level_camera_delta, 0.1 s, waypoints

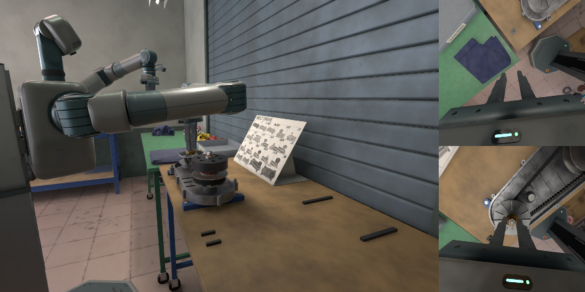R -134 231 1033, 0 100 0, -53 0 -85, 28. L -372 47 1250, 0 100 0, -17 0 -99, 31. Base. Camera 1188, 0 21 98, 100 1 0

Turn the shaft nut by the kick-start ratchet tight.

R500501500500433500500 L501499500500500500500 B500499500
